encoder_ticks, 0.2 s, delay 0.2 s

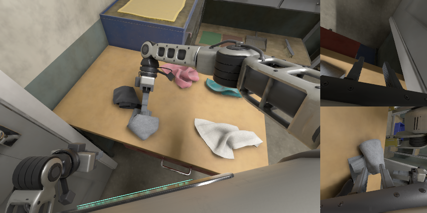R joints 66 6 -89 43 114 -94 -44, 410 -12 870, -65 29 -71, -72 8 69, 29. L joints -30 10 -6 136 8 -81 -5, 281 192 833, 39 -12 -91, 29 96 0, 46. Torso joints 478. Base. Head -12 57. Camera 108 -14 1338, 53 -11 -84, -20 -98 0
2803,2113,1030,2542,3346,976,1551,29,1711,2164,1979,3596,2139,1123,1993,46,478,0,0,2048,1917,2701

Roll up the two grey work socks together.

2843,2240,990,2885,3244,1154,1757,40,1711,2164,1979,3596,2139,1122,1994,46,478,0,0,2048,1919,2701
